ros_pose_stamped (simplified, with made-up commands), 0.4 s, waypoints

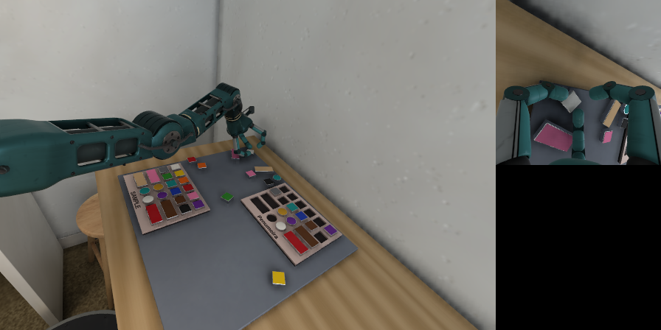R 720 267 25, 46 -34 -82, -19 -94 28, 36, tips 0 -26 136, 23 13 136, -23 13 137. Base. Camera 283 -324 476, 47 66 -58, 86 -50 12
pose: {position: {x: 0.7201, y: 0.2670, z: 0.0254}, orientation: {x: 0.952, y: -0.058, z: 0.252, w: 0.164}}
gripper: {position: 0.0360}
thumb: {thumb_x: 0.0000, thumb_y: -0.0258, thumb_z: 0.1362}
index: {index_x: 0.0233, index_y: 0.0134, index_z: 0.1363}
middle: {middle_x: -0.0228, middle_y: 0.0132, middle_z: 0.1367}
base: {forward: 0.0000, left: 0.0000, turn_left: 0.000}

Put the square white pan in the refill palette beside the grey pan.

pose: {position: {x: 0.7201, y: 0.2671, z: 0.0244}, orientation: {x: 0.952, y: -0.058, z: 0.252, w: 0.164}}
gripper: {position: 0.0278}
thumb: {thumb_x: 0.0000, thumb_y: -0.0230, thumb_z: 0.1361}
index: {index_x: 0.0195, index_y: 0.0113, index_z: 0.1360}
middle: {middle_x: -0.0189, middle_y: 0.0109, middle_z: 0.1353}
